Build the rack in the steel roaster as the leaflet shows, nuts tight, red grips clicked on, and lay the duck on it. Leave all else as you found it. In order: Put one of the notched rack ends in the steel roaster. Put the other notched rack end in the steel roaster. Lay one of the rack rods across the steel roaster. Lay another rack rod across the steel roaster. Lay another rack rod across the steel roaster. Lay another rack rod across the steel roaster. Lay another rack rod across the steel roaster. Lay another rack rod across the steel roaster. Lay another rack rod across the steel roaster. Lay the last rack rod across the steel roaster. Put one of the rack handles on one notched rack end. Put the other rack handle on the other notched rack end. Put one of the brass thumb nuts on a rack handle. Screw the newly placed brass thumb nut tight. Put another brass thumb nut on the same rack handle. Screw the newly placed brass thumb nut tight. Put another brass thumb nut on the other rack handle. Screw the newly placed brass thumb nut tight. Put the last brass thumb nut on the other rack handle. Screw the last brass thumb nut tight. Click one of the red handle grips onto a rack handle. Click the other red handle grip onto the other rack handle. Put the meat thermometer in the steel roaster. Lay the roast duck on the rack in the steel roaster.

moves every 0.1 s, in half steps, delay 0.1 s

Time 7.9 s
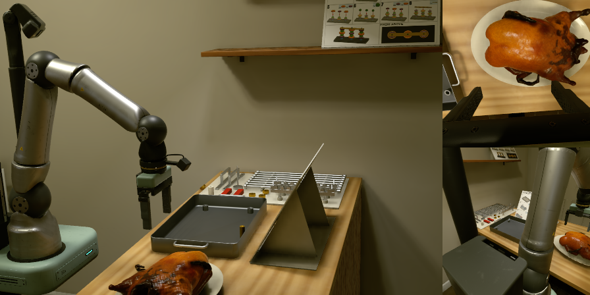C513 R450624587500600500468500405110e377528624

hold
B500503500
B500509500
B500518500
B500528500
B500537500
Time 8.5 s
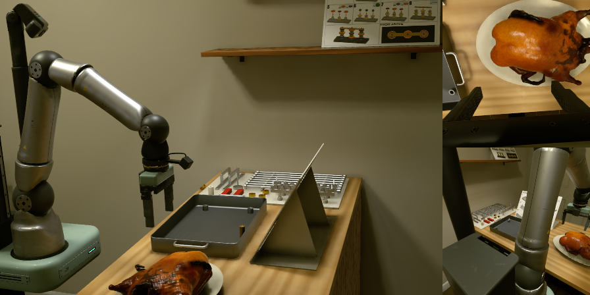C513 R452624592500600500468500405110e378528628

B500544501
B500550501
B500556500
B500561500
B500564500
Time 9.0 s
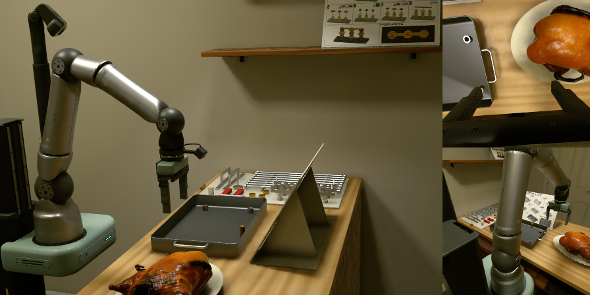C513 R461624618500600500468500405110e387528652

B500566501
B500567501
B500567500
B500566500
B500563500
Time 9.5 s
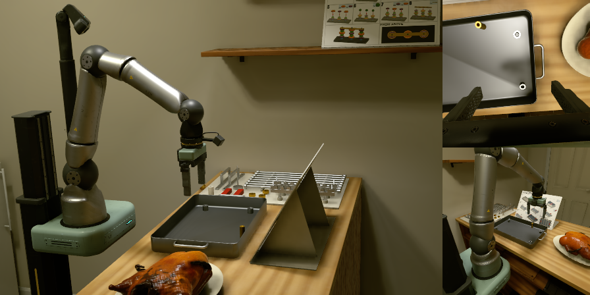C513 R472624650500600500468500405110e398528688

B500559501
B500554501
B501547500
B501540500
B499533500
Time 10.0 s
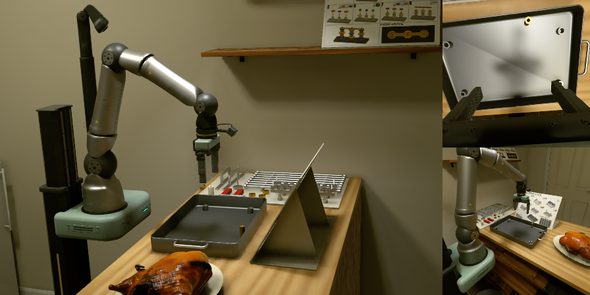C513 R483624682500600500469500405110e409528718

B500524500
B501515500
hold
hold
hold
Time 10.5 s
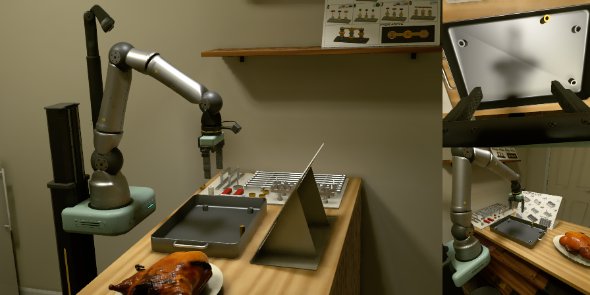C513 R486624692500600500469500405110e412528729

hold
hold
hold
R518506513498500498460
R540512527499500496460
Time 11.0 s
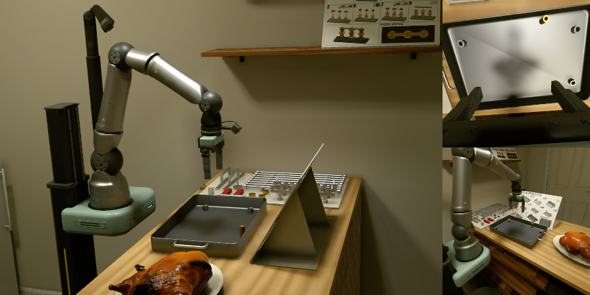C513 R486625691500600500468500405109e412528729

R561518538499500494460
R574522546497500491460
R582526556496500489466
R586526556496500489500
R586526556498500489500
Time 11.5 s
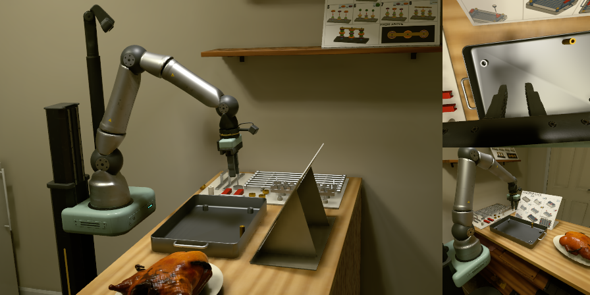C513 R503630702506600497469500405028e422531730

R584526556498500489500
R584526556498500489500
R586526556496500489500
R587526554496500489500
R584526556498500489500
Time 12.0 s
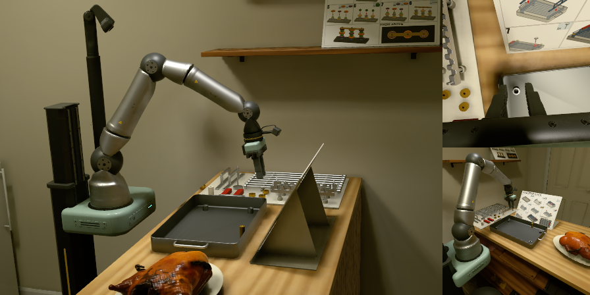C513 R529638720516598494468499405028e438538735

R584526556498500488500
R584526556496500487500
R587524554496500489500
R585524554498500489500
R577524551498500489500
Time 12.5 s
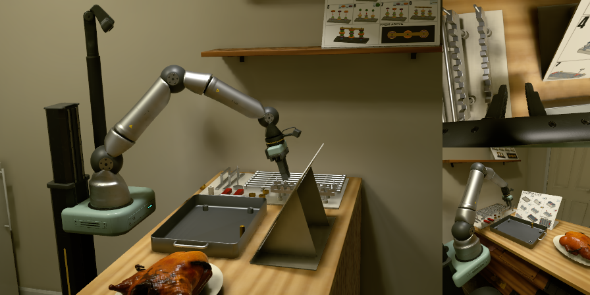C513 R553645735526596491468499405028e453550743

R566520545497500491500
R552514533497500493500
R535510522499498494500
R517504509
hold
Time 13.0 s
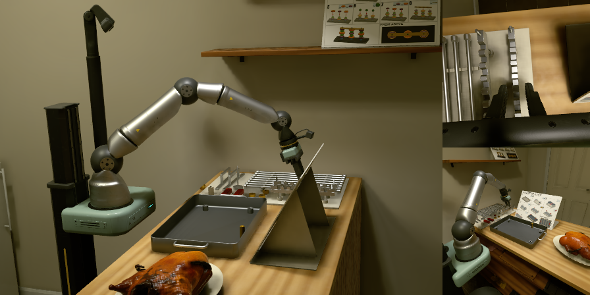C513 R568650745532594489469500405028e464562749

hold
hold
R498520502
R498540502500502500500
R500546502
R500542502
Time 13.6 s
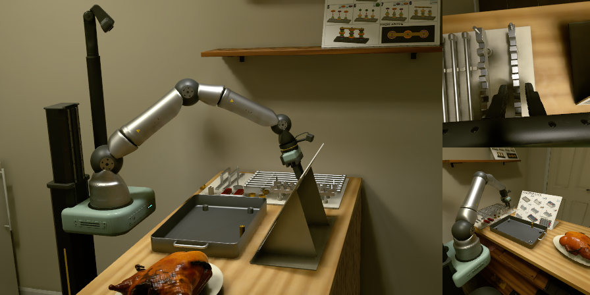C513 R568654745532594489468500405028e465564749

R500536500
R498532500
R498520500
hold
hold
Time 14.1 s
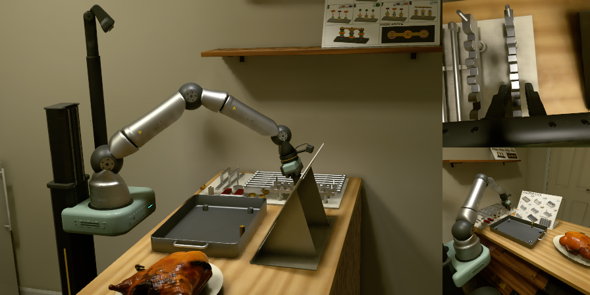C513 R567663745532594489468500405028e467567750

R500500500500500500472
hold
hold
hold
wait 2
R500472500
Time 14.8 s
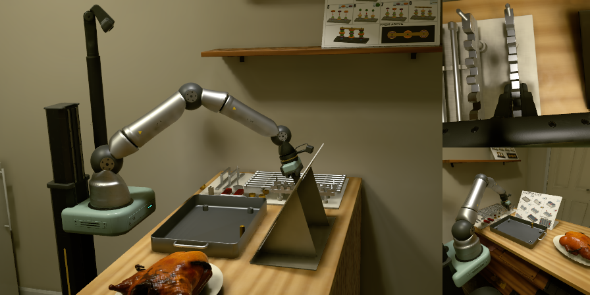C513 R567663745532594489468500405012e467567750

R498444500
R478426499
R454430499
R425452498
R404482495
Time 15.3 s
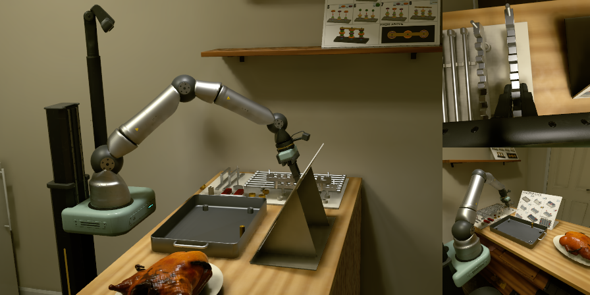C513 R562649745533594489468500405012e460558749

R396498492
R396500490
R398500478
R402500464
R408500453500498502500
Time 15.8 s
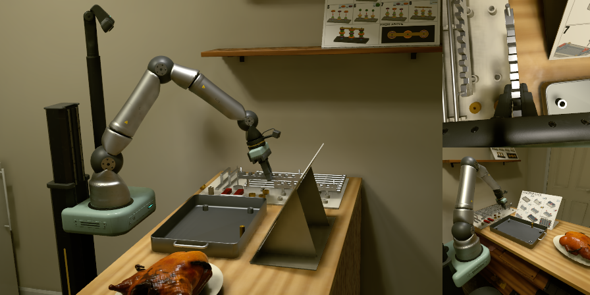C513 R537647743533594489468500405012e440541748

R412500443
R417500436
R422500433
R426500428
R427500424
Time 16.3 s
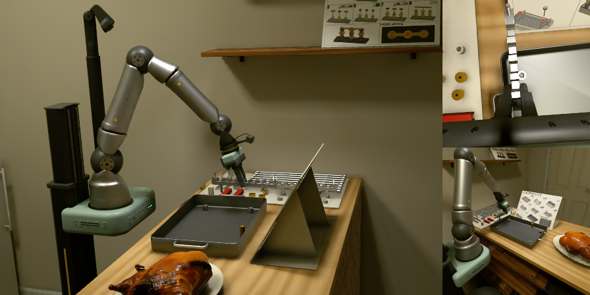C513 R512647727533594489469500405012e424532739

R431500422
R434500421500498500500
R434500419
R434498419
R434498419
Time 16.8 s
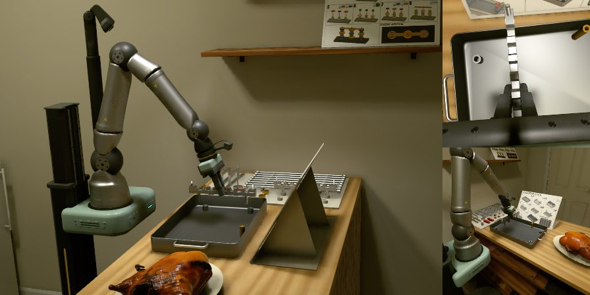C513 R491647704533594490470500405012e412528731

R434500419
R434500419498498502500
R434500419
R439500425
R448500435
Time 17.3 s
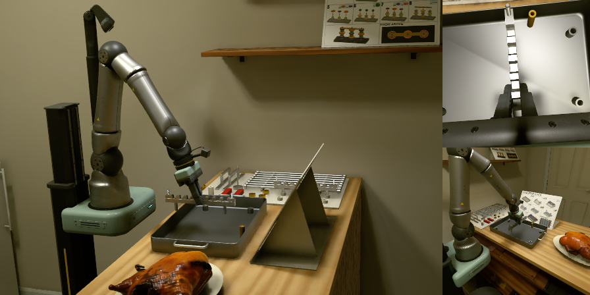C513 R472647681533594490471500404012e404527726

R461500453
R473500467
R486500484
hold
hold
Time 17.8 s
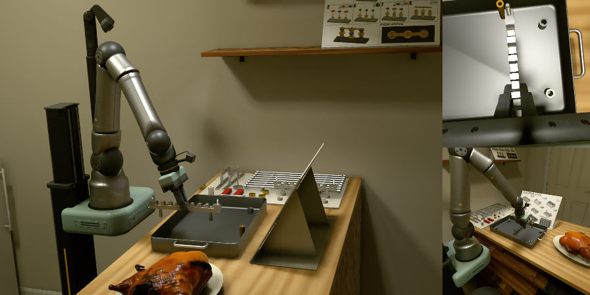C513 R463647669532594490471499404012e403527723

hold
R509504479
R519510454
R527518433
R530520424500498498500
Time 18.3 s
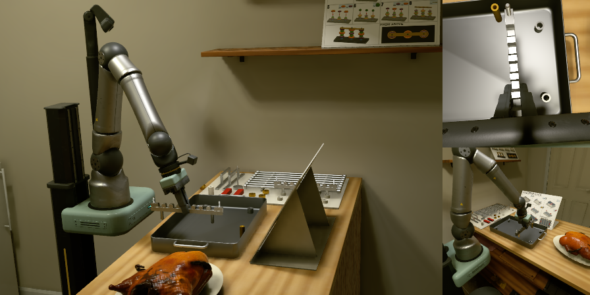C513 R465649664532594490471500404012e407528720

R530522428
R524526439e546528455
R514532462e536524465
R509534483e521518471
R501520494
